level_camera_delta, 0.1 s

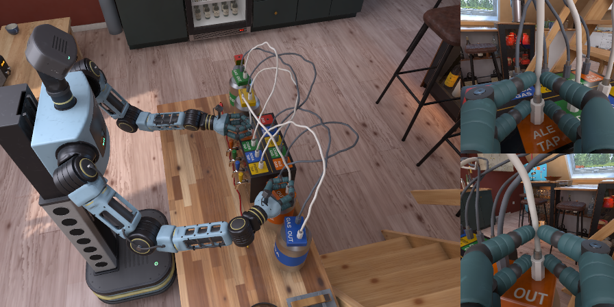R 157 955 652, 69 0 72, 72 1 -69, 1, tips 18 -10 129, 19 8 129, -19 13 130, -19 -12 130. L 41 998 949, 98 1 -19, -19 -2 -98, 2, tips 18 10 130, 19 -8 130, -19 -13 130, -19 13 130. Base. Camera 1206, -2 77 64, 100 3 0

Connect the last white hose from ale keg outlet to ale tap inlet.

R499498500500500500499t500523485i500466474m500461472r500538472 L500500500500500500498t500483491i500526484m500529483r500470483 B500500500
